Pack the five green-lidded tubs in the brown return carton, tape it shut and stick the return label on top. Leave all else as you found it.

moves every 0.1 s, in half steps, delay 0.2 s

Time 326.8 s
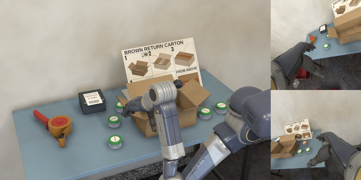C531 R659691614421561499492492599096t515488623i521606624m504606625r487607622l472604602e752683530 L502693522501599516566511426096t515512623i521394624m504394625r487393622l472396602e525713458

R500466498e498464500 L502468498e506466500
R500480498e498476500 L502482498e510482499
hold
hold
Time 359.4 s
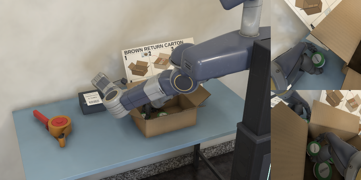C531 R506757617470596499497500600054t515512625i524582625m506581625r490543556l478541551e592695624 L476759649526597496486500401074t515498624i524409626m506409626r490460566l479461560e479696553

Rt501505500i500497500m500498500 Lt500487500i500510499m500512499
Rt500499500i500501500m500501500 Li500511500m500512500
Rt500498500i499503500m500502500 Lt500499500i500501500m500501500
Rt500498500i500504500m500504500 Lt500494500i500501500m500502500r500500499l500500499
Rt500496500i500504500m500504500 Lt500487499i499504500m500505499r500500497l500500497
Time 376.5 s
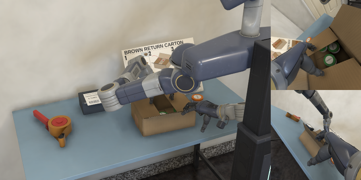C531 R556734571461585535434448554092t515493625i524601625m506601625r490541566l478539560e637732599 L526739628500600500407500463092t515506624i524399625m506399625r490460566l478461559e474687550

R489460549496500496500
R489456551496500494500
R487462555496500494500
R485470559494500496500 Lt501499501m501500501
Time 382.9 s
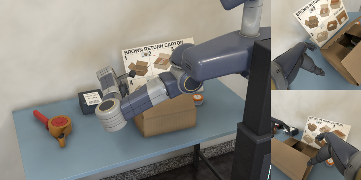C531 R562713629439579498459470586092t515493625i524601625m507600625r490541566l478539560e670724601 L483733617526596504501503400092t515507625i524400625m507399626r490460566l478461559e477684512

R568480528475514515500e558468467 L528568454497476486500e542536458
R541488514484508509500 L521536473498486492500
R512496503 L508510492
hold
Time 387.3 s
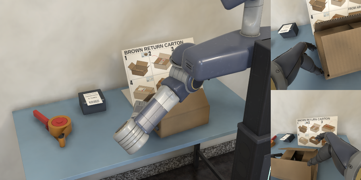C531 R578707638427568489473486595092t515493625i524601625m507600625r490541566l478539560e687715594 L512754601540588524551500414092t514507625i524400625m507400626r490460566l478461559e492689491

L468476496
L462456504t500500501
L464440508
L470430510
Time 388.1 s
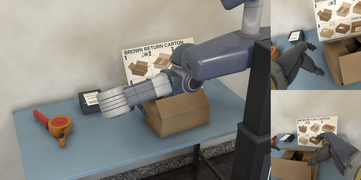C531 R578707638427568489473486595092t515493625i524601625m507600625r490541566l478539560e687715594 L499735603540588524551500414092t515507625i524400625m507400626r490460566l478461559e479660497

hold
hold
hold
L500500498
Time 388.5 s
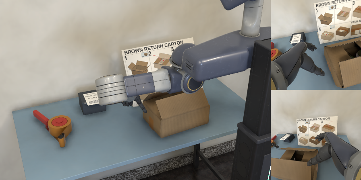C531 R578707638427568489473486595092t515493625i524601625m507600625r490541566l478539560e687716594 L498731604540588524551500414092t515507625i524400625m507400626r490460566l478461559e478650501

B502503500
B509510499
B518521497
B526531496
B533538496
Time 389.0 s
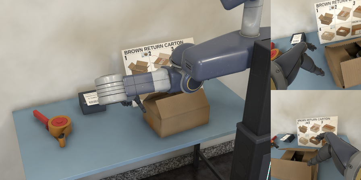C531 R577707638427567490473485595092t515493625i524601625m507600625r490541566l478539560e685715595 L497731604540589524551500414092t515507625i524400625m507400626r490460566l478461559e476650502

B537543495
B539545494
B537543494
B534539495
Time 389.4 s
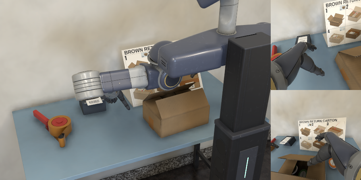C531 R557707645427568491474486596092t515493625i524601625m507600625r490541566l478539560e665716600 L477732612541588523550500413092t515507625i524400625m507400626r490460566l478461559e455650510

B528532496
B520523498
B511513499
B504508500
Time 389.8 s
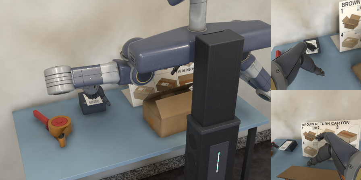C531 R536707654427568492476486596092t515493625i524601625m507600625r490541566l478539560e645715606 L455732622541588522548500412092t515507625i524400625m507400626r490460566l478461559e433650519

B502514501
B503528502
B505540503
B506544503
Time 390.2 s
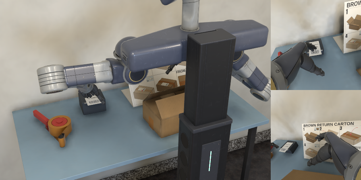C531 R532707654427567492476486596092t515493625i524601625m507600625r490541566l478539560e638715607 L451731623541589523548500412092t515507625i524400625m507400626r490460566l478461559e426650520

B506538503
B504525502
hold
hold
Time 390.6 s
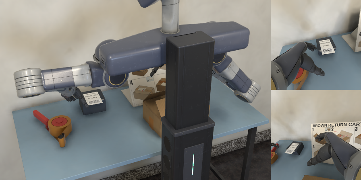C531 R510707650427568491475486596092t515493625i524601625m507600625r490541566l478539560e620716604 L430732617541588523549500413092t515507625i524400625m507400626r490460566l478461559e409650515

hold
hold
hold
hold
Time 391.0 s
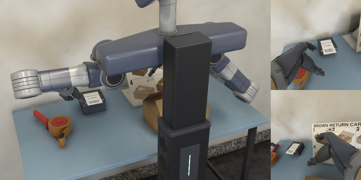C531 R511707650427567491475486596092t515493625i524601625m507600625r490541566l478539560e619715603 L431731617541588523549500413092t515507625i524400625m507400626r490460566l478461559e407651514

hold
hold
hold
hold
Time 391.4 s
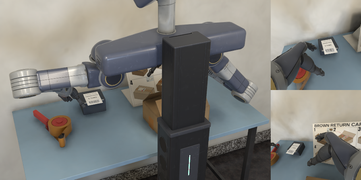C531 R509707649427568491475486596092t515493625i524601625m507600625r490541566l478539560e618716603 L429732617541588523549500413092t515507625i524400625m507400626r490460566l478461559e407650514

hold
Lt500501500i499499500m500499500r500501502l500501501
Lt500503500i498497500m499498500r500503515l501503508
Lt500504499i498495499m498496500r498485543l500497531
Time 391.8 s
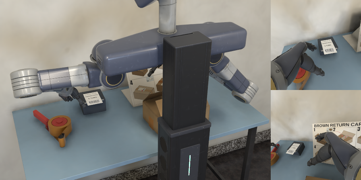C531 R510707649427568491475486596092t515493625i524601625m507600625r490541566l478539560e618715603 L429731617541588523549500413092t515507625i524400625m507400626r490460566l478461559e407650514

Lt500504499i498496499m498495500r496449552l496469547
Lr497435536l493438534
Lr500456512l493446512
Lr501481499l498470496
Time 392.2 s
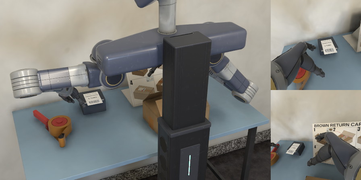C531 R510707649427568491475486596092t515493625i524601625m507600625r490541566l478539560e618715603 L429731617541588523549500413096t515511623i521395625m505395626r487430620l477445604e407650514

Lr500491498l499487494
L509496510496500500500t500495501i500505501m500506499r500501498l500507502
L528486545486504503500t500486501i500512501m500512499r500510499l500511504
L542478578478508503500t500485501i500513501m500511500r500511500l500508503
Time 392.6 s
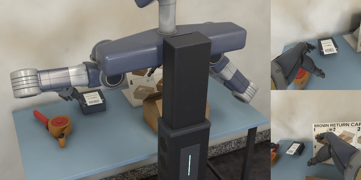C531 R510707649427568491475486596092t515493625i524601625m507600625r490541566l478539560e618715603 L429731617541588523549500413096t515512623i521394624m504394626r488397622l473402605e407650514

L543474592478512503500t500488500i500512500m500513500r500512500l500507501
L537470588482516501500t500488500i500512500m500512500r500512500l500506500
L524466577488524499500t500487500i500511500m500512500r500512500l500506500
L509466560496530496500t500498500i500502500m500504500r500504500l500501500
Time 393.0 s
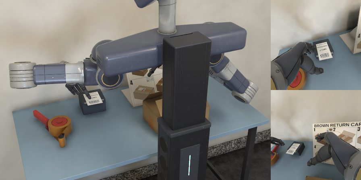C531 R510707650427568491475486596092t515493625i524601625m507600625r490541566l478539560e618716603 L436728631540591508544489411073t515496624i521409626m504408625r488409622l472412609e400650535

L490470539506532496500t500488499i500505500m500503500r500504500l500502500
L477476519510532495500t500497500i500505500m500505500r500504500l500503500
L466482502512532497500t500497500i500505500
L461486488514534499500t500496500i500503500m500502500e498550470
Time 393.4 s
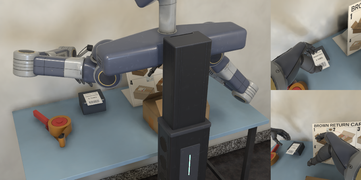C531 R510707650427568491475486596092t515493625i524601625m507600625r490541566l478539560e618715603 L439721645543590495524484404054t515486624i521418626m504417625r488419622l472417609e398651549

L457492474514534501500t501480496i500510498m500504499
L452496464512534503500t500501500i500501500m499501500
L448502459510534505500
L446506455508534508500i500495501e507530474
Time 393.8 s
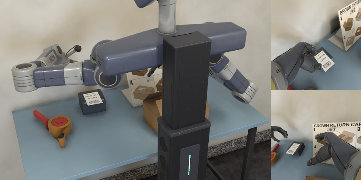C531 R510707650427568491475486596092t515493625i524601625m507600625r490541566l478539560e618716603 L430718643542590493499493400037t516476624i521426625m505423625r488423622l472420609e398662543

L441512451509532510500e505518482
L439516451509532510500
L438520455507534510500
L436526459507534512500
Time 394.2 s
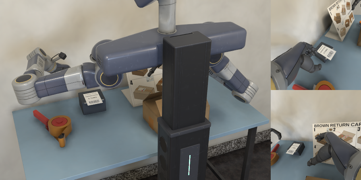C531 R510707649427568491475486596092t515493625i524601625m507600625r490541566l478539560e618715603 L417719633535593490474499403044t515483624i521424626m504423625r488423622l472420609e399669537

L438532465507534512500e499510516
L440536471507534510500e497508526
L443540477507534512500e498510532
L447546485509534512500e498512538
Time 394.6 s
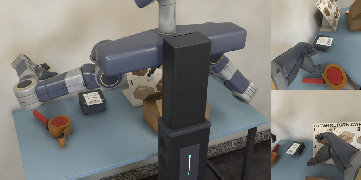C531 R510707649427568491475486596092t515493625i524601625m507600625r490541566l478539560e618715603 L401727623524596487448502415045t515483624i521423626m504423625r488423622l472420609e400674539

L453550490509534512500
L460556496511532511500
L466560502511532511500
L474554503511528511500
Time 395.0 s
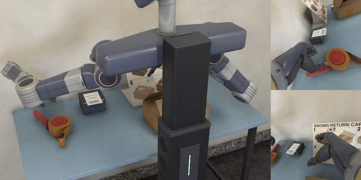C531 R510707649427568491475486596092t515493625i524601625m507600625r490541566l478539560e618716603 L390736620515598489430502429045t515483624i521423626m504423625r488423622l472420609e400677545

L488528503
hold
L502496498500502502500
hold
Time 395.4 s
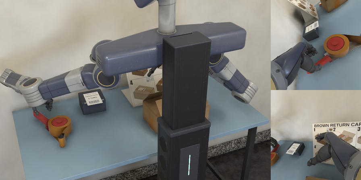C531 R510707650427568491475486596092t515493625i524601625m507600625r490541566l478539560e618716603 L383747621507600493418502443045t515483624i521423626m504423625r488423622l472420609e401681553

L502498500
hold
hold
L502498500
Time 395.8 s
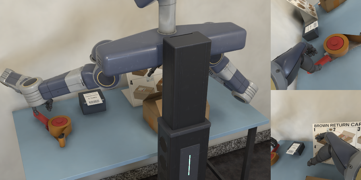C531 R510707649427568491475486596092t515493625i524601625m507600625r490541566l478539560e618716603 L383747621506600493417501444045t515483624i521423626m504423625r488423622l472420609e401681553

L502498502
hold
hold
L500518498
L500538496e505512514
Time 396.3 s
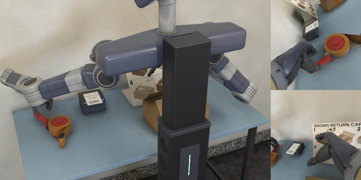C531 R510707649427568491475486596092t515493625i524601625m507600625r490541566l478539560e618716603 L383747621506600493417501444045t515483624i521423626m504423625r488423622l472420609e401681554

L500546498500498500500
L498544498
L500534498
L500520498
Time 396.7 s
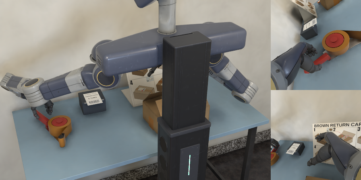C531 R510707649427568491475486596092t515493625i524601625m507600625r490541566l478539560e618716603 L383754621506600493418501443045t515483624i521423626m504423625r488423622l472420609e402683556

L502508498
L502502498
hold
hold
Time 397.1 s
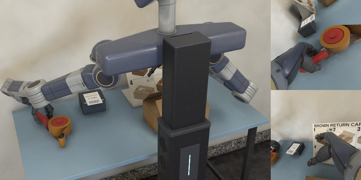C531 R510707649427568491475486596092t515493625i524601625m507600625r490541566l478539560e618716603 L383759621506600493418501443045t515483624i521423626m504423625r488423622l472420609e403686558

Lt501491500i500507500m500507500r500502500l500505500
Lt502479500i501508501m500508502
Lt502479499i501517496m501516494
Lt502483499i500517496m501516494
Lt502478495i499516495m501515493
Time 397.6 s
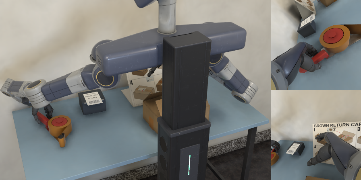C531 R510707649427568491475486596092t515493625i524601625m507600625r490541566l478539560e618716603 L383760621506600493418501443025t516471625i522430626m504430626r488424622l472425609e403686558

Lt502471491i499516494m500515492
Lt502468489i499516494m500515492
Lt501468488
Lt500467488
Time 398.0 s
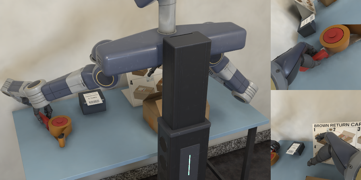C531 R510707649427568491475486596092t515493625i524601625m507600625r490541566l478539560e618716603 L383759621506600493418501443016t517468626i522435625m504438623r488424622l472425609e403686558

Lt499467488
Lt498467487
hold
L502494498
L508466494
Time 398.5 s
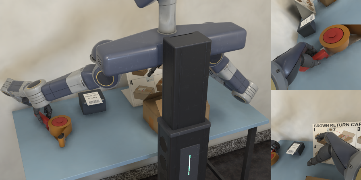C531 R510707649427568491475486596092t515493625i524601625m507600625r490541566l478539560e618716603 L383759621506600493418501443016t516467627i522435625m503438622r488424622l472425609e403686558

L513436487e488472459
L517422481e487466451
L521424477e490470454
L523428475e494474454
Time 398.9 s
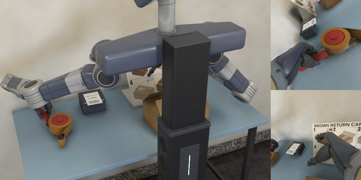C531 R509707650427568491475486596092t515493625i524601625m507600625r490541566l478539560e618715603 L384751619505600493418500443016t515467627i522435625m503438622r488424622l472425609e401683553

L527430473e497474452
L530434468e499474452
L534438464e502476454
L536442462e507482450
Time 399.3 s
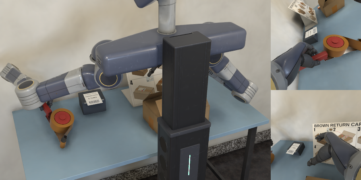C531 R510707649427568491475486596092t515493625i524601625m507600625r490541566l478539560e618716603 L389736614505600494418501443016t514468627i522436625m503438622r488424622l472425609e400677541

L540444460e509482449
L542450456e511480449
L544454454e515482447
L545460452e519488447
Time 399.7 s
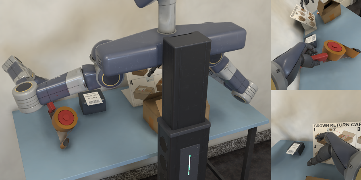C531 R510707649427568491475486596092t515493625i524601625m507600625r490541566l478539560e618716603 L397724605505600494418501443016t512468627i522436625m503438621r488424622l472425609e402672529

L544466454e520490453
L528478470e512492471
L511490489
hold
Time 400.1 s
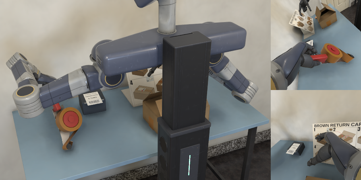C531 R510707649427568491475486596092t515493625i524601625m507600625r490541566l478539560e618716603 L406716595505600494418501443016t512468626i522436625m503438621r488424622l472425609e407668515

hold
Lt501480493i499508500m502509501r500508500l500508500
Lt504470488i498516494m502514492r499510501l500515499
L504494498500500498500t504470488r500516495l501515498
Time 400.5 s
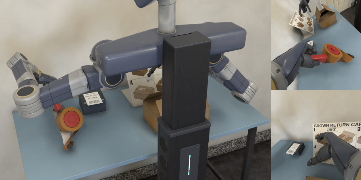C531 R510707650427568491475486596092t515493625i524601625m507600625r490541566l478539560e618716603 L406716595505600494418501443017t512469627i522436625m503438622r488426622l472427609e407669515

Li499514494r501516494l503514497
L502496500m501513493r501515493l504513495
Lr501514492l505512495
Li499512496r502514492l505511494
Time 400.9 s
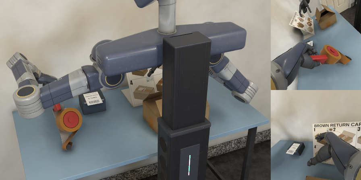C531 R510707649427568491475486596092t515493625i524601625m507600625r490541566l478539560e618716603 L406716595506600494418501443016t512470626i522438625m504440620r488442618l474445607e407669515

Lr503513492l504511493
Lt502468488l504510492
Lt500468488i499513496m501512493r500510494l503510491
hold
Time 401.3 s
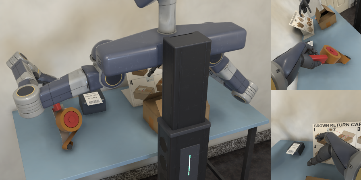C531 R510707649427568491475486596092t515493625i524601625m507600625r490541566l478539560e618716603 L406715595506600493418501443016t516471626i522438625m504441620r491448615l480462597e406668516

hold
R488500497502488492500t500507500i500491500m500495500 L507470510502500498500r501504497l503507490
R472498493501476484500t500510500i500490500 L513444523m502513492r501504497l504507490
R457496484503472480500i500496500m500495500 L526444545500500498500t500468488l503505492e482472535
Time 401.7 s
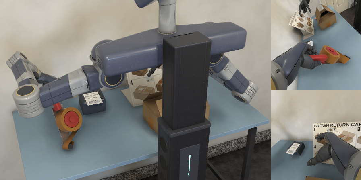C531 R509707649428568490474486595092t515494625i524600625m507600625r490541566l478539560e618716603 L407715595506600492418501443016t516470626i522437625m503441620r488454612l482467591e406668516

R446494473505474478500t500502499i500498500m500495500 L539458560t501468488r502507495e478476547
R436496455505476478500t500499500i499500500m500499500 L547460562500500498500t503468488e480480547
R427498444507478478500t500509500i500494500m500496500l501501499e406464619 L551458557t504468488r501505496l501501499e482478547
R424504436511480477500t500501500i500499500l501500500e387460606 L555456553502500500500e486474547
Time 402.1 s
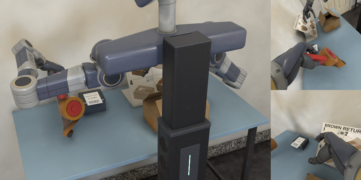C531 R499707645443580479453490588075t515502624i524592626m507593625r490541566l478539560e611710625 L413704606507599492417502444016t513471626i522439625m505440620r490460608l485474581e403663523

R424510432511480479500t500510500i500496500m500495500r500500499l501500499e378462583 L557458549e488474543
R424512432511482481500t500496500i500502500m500499500r500499501l500500501e369464561 L538472528e493484526
R431512438511488483500l500500501e372466541 L514488507500498500500e498496508
R458506460507494490500i500502500r500500501l500500501
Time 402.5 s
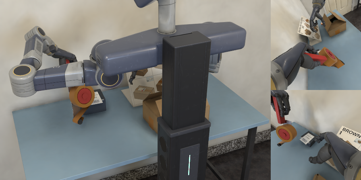C531 R482709631461589477438493578065t515509625i523588626m507589625r490541565l479539559e587702648 L424696618507600493417502444016t514471626i522438625m505440619r490463605l486475581e400658533

R487502485m500501500
Rl500500499
hold
hold
